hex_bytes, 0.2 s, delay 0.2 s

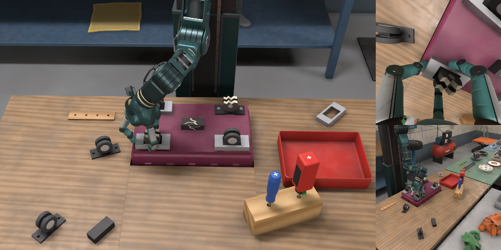R -132 1025 942, 0 100 0, 100 0 -3, 50, tips 0 -34 151, 28 16 152, -29 17 152. Base. Camera 1096, -1 72 70, 100 1 0

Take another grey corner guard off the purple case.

802804797800800800C2C800800800800800800800800800800800800
